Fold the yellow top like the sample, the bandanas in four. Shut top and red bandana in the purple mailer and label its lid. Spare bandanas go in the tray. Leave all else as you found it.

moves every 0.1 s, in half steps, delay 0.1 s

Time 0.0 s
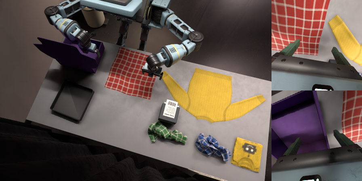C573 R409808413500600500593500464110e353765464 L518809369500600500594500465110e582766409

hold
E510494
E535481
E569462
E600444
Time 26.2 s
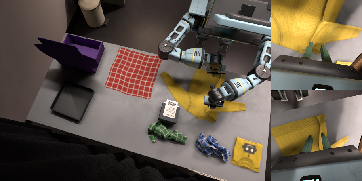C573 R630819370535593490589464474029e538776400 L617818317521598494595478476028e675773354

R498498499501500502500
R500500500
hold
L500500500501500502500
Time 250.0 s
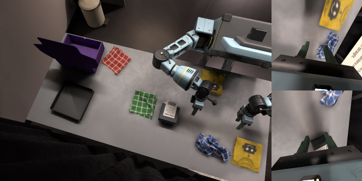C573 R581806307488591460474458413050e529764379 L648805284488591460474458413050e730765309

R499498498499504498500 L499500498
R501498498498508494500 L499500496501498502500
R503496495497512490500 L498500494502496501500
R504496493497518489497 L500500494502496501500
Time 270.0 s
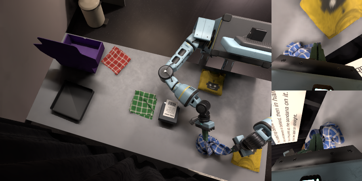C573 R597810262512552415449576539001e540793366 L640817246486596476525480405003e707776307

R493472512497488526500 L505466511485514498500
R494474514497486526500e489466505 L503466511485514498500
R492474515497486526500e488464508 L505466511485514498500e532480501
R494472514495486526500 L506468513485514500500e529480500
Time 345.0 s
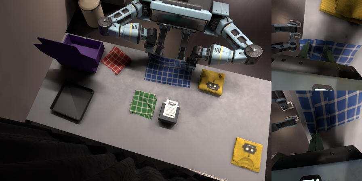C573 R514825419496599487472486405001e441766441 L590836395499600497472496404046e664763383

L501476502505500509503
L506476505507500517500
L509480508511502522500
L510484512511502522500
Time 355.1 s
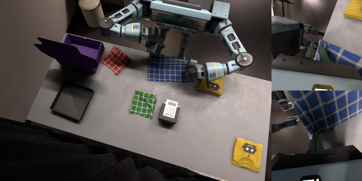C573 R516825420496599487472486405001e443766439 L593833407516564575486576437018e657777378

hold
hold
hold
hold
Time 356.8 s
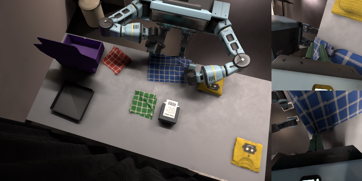C573 R516825420495599487472486405001e443766439 L590833399516564575486577437018e653778377

L490502467
L489502470
L489502470
L489502468
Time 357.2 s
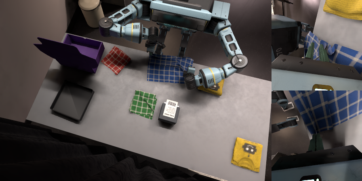C573 R516825420495599487472486405001e443766439 L588833392516564575487577437018e650779376

L490502467
L490502467
L491502469
L489502470
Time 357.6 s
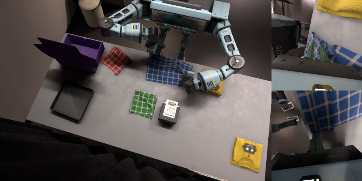C573 R517825420495599487472486405001e443766439 L586833385516564575487577437018e646779375

L489502470
L489502470
L491502469
L492502471
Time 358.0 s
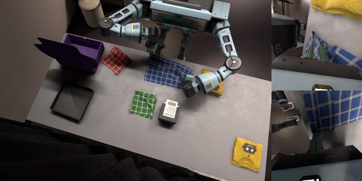C573 R516825420495599487472486405001e443766439 L584833379516564575487577437018e641780374

L493502475
L491502478
L492502481
L496502487
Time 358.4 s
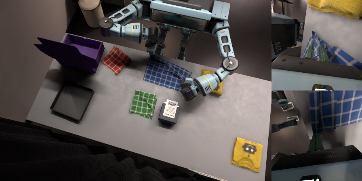C573 R517825420495599487472486405001e443766439 L583833374516564575487577437018e637781373

L498502492
L499502496
hold
hold
hold
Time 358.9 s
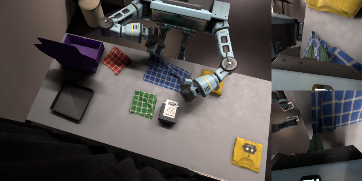C573 R516825420496599487472486405001e443766439 L582833372517564575487576437018e635781373

hold
L500498500
L502494499
L502490499
L502488499
L502488499500496500500
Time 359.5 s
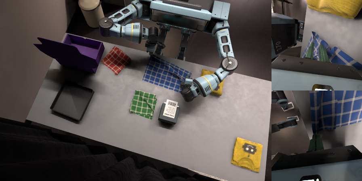C573 R516825420496599487472486405001e443766439 L582831372516565575487576437018e636781373

L504490499500494500500
L509492502500490500500
L514494504498486501500
L517494508499484502500
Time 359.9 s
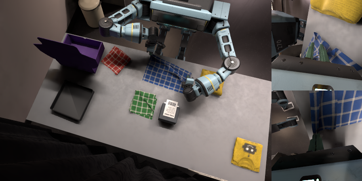C573 R516825420496599487472486405001e443766439 L584829372512565575490576436018e638780373

L517494510501486502500
L517496510500486500500
R500500500 L515498510500486500500
L512500511500484500500
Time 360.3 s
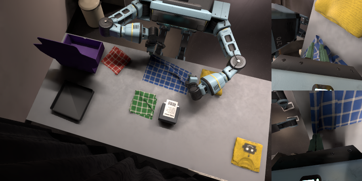C573 R516825420496599487472486405001e443766439 L587828374503566575497576435018e647779375

L510500512500486500500
L507506508
L502514508
L500520508500500500500e502502501
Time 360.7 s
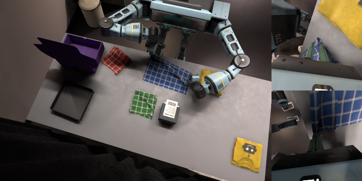C573 R517825420496599487472486405001e443766439 L589829377497566575502575434018e653780377

L500520508
L499512511
L500508513
L500502513
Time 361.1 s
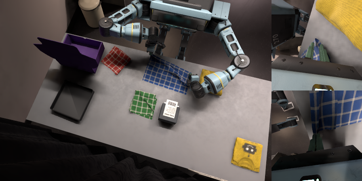C573 R517825420496599487472486405001e443765439 L589833379497566575502575434018e654781377

L500500513
L499500511
L500500506
hold
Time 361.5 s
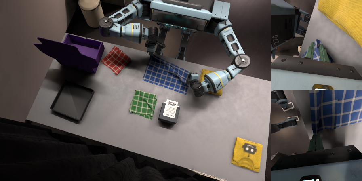C573 R517825420496599487472486405001e443765439 L589833381497566575502575434018e655781377

L501500502
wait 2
L499498502
L498498507
L498498509499500498500
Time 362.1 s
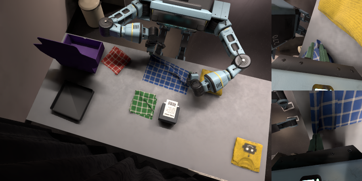C573 R517825420496599487472486405001e443765439 L589833382497566575502575434018e655781378

L498498507
hold
hold
hold
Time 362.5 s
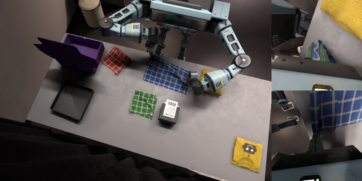C573 R517825420496599487472486405001e443765439 L588832383498566575502575434018e655781378

L499500502500500500497
hold
L497502503500500500494
L496502501501500502493
hold
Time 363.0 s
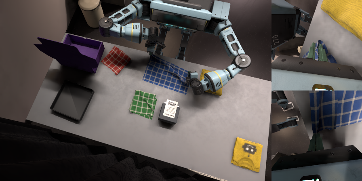C573 R517825420496599487472486405001e443765439 L588832384498566575502575434011e655781378

L500500500
L501500502500500500495
hold
hold
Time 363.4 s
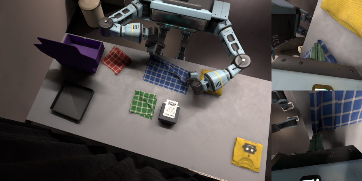C573 R517825420496599487472486405001e443765439 L588833384497566575502575434001e655781378

hold
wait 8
R498496494 L499494498496502499500
R497492488498500501500 L499488498492502500500
R494488481 L499480498485504500500
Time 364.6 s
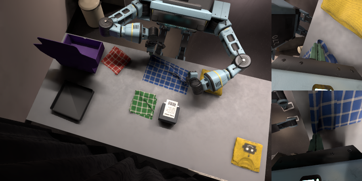C573 R516825419495599487472486405001e443765439 L588832384498567574501574433001e655780378

R493486477496500499500 L499474498481506499500
R492482471 L499468498475510501500e505460503
R490478467496498501500 L499464496471510500500
R490474467496500501500 L499462496471510500500
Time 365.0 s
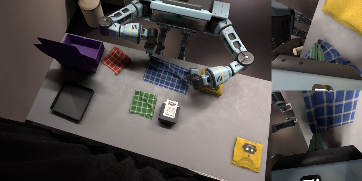C573 R515822414496599485472484405001e442765440 L588826383502578563497563422001e657775378

R492474471496500501500 L498462494471510502500
R490476474494500502500 L498464492470510503500
R491476476494500502500e500482506 L497466490468510505500
R494474479494500502500 L499468490468510505500
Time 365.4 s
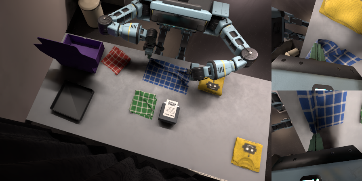C573 R513816408495598481473481406001e442763441 L587818382504590543490543410001e658767379

R494474481494500502500 L499468490470510505500
R494474481494500502500 L497470490470510505500
R492474481496500501500 L497470488468510505500
R492472481496500501500 L496468487468510505500e510466514
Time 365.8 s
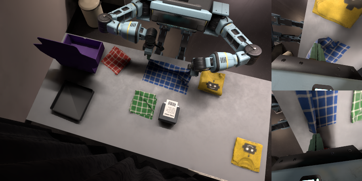C573 R511810404494597478473477406001e442759442 L587811379503598521482521404001e660760382

R494468479494500502500 L496466487470508505500
R494466479492500502500 L498464486471506507500
R494466479490500503500 L497462484469506507500
R493462477488500503500 L496460480467504508500
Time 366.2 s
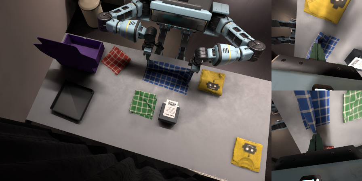C573 R510803399493596474473473408001e442757442 L586803376499600498476498403001e662754384

R491458478487500504500 L494458481469504509500
R491458478487500504500 L494456479469504509500
R493456477488500503500e504476507 L494456479471502508500
R494460479490500503500e506476507 L494462481473502508500e505500503
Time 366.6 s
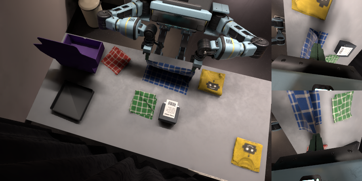C573 R508794394490593465474464410001e443753444 L585794372493597475474474407001e664750387

R495466483490500503500 L495468483477502507500e504508499
R496474487492500502500 L496476487485500504500e502500501
R497480490494500502500 L497482490488500501500
L498490494
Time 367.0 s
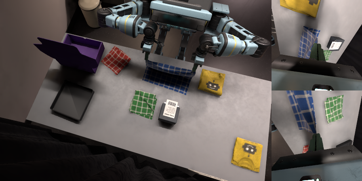C573 R507787391489591460475458413001e444749445 L584787369489591461475460412001e666750388

hold
hold
R500500500
hold
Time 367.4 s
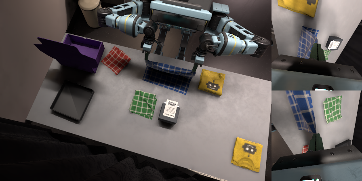C573 R507787391489590459475457413001e444749445 L584787368489591459475458413001e665749388

hold
hold
hold
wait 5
R503502510504502499500 L506500507504502499500
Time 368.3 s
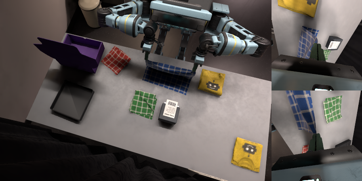C573 R507787391489590459475457413001e444749445 L584787368489591460475458413001e665749388

R507502523510502497500 L513502515510502497500
R513506536515502496500 L520506525515502496500
R515510544519504494500 L524510531519504494500
R516514547523504493500 L522514533521504494500
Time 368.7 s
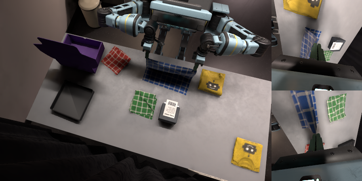C573 R508787395490593465473464411001e444749445 L586787371490593466473464411001e667750389

R515518546523504493500 L522518531521504494500
R515522544523504493500 L519524530522504491500
R514526540523502493500 L517526528522504491500
R511524532519502494500e503506495 L513524523519502494500
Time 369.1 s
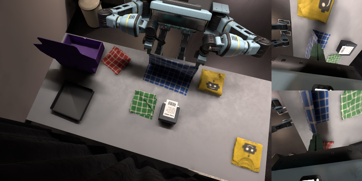C573 R512791405494598481469480407001e444750443 L591791378494598481469480407001e669752389

R509518522513502496500 L509518516513500496500
R506510513508502498500 L505510509507500496500
Le498494501
R498500501
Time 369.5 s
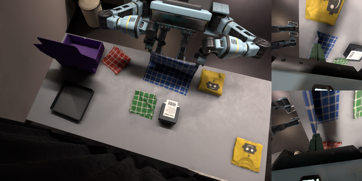C573 R514795410497600491467491406001e445751443 L593795382497600492467491406001e669754388

hold
hold
hold
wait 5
R498502494502500499500 L500502492502500499500
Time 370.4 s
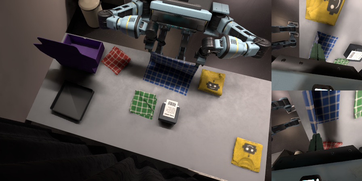C573 R514795410498600492467491406001e444751443 L592795382497600492467491406001e669754389

R499506488506500498500 L499506484506500500500
R499510482509502495500 L497510476510502499500
R497512476510504493500 L495512468513502500500
R495516470512504492500 L493516462515500500500
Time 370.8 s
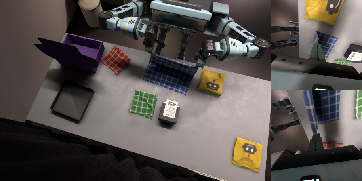C573 R514796408500600495466495406001e445753441 L592796379497600496467495406001e669755388

R496518464514504492500 L491518457516500499500
R495522462516504491500 L489522455519502501500
R491524463516504489500 L487524456519502501500e474514483
R489526462514504490500 L487526456516500499500e472512483
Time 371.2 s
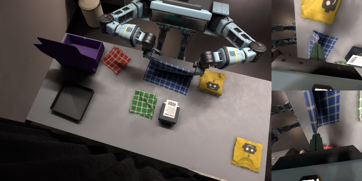C573 R513800400506600506464508407001e445758438 L590800370497600509466507406001e665759384

R487528462512504490500 L484528459515498500500e472516483
R487532462512502492500 L484532459513498502500e472520483
R486534460510502493500 L484534459513498502500e470520484
R484536459508502493500 L484536461513496500500e468520484
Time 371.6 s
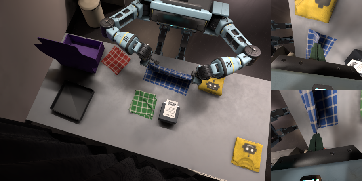C573 R510806392514598516462520409001e446764435 L587806361496598521467518407001e659763380

R482538459508502491500 L483538463511496501500e468522484
R485540463510502491500 L484540465511496501500e466522485
R487542464510502493500 L484542465511496501500
R487544468510502493500 L487544468513496500500
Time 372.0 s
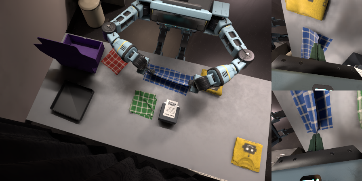C573 R507814384520595522463529412001e449770432 L584814353495595530469527409001e651767377

R488542472508504493500 L488542472513496500500
R489546476508504493500 L491544476513496500500
R491544478508504491500 L492546479511496501500
R495540483508504493500 L493544483511494501500
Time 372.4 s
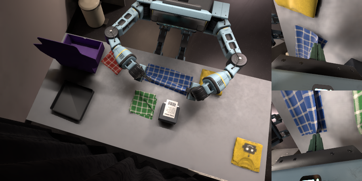C573 R504824377526592529462537415001e452776428 L581824346494592539471535411001e643774374

R496534487507504496500e512516490 L494536487509494502500
R497528490505502496500e510510493 L495526491506498500500
R496518495503502497500 L498520494504498499500
R499510498
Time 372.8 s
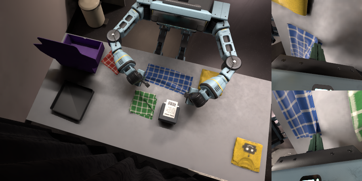C573 R503832374530589533462543418001e454781426 L580832343492589545474541413001e638779373

R500504500 L500504500
hold
hold
R500490500 L500490500
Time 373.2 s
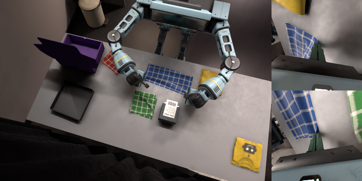C573 R503833374531589534462544419001e455781426 L580833343492589545475542413001e638779373

R501480502498498501500 L501480502498502501500
R504468505495498504500 L502468506494502500500
R505458509493498506500 L503460510491504498500
R505446511493498506500 L505450511489504499500e523462506
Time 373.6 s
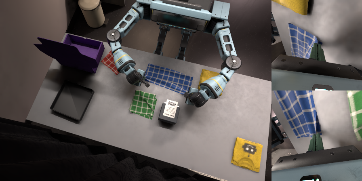C573 R503829374530590532462542417001e454779426 L580829343492590543474540412001e639777374

R504442515492496507500 L506446515489504499500
R508440521492496507500 L508442521489504499500
R509440522490496507500 L509442522487506500500
R509442524490498509500 L509444524485506500500
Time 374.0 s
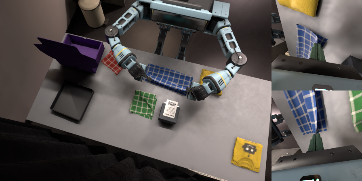C573 R504817378524593527462535414001e452772429 L581818347494593536471533410001e644770375

R512442528488498510500 L510446528485504498500
R513442532488496510500e490454517 L514448533485504498500e530462516
R513444538488496510500e493454519 L515448537485504498500
R516448541488498510500 L518452541485504498500
